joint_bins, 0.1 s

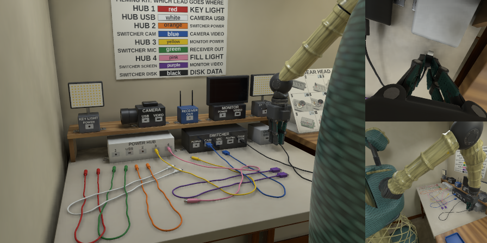R joints 145 44 -9 104 -48 -39 29, 635 -581 44, 0 0 -100, -39 -92 0, 15. Torso joints 597. Base. Camera 21 451 431, 73 -63 -26, -65 -76 -1

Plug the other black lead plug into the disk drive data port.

126 128 130 125 129 127 127 0 128 128 128 128
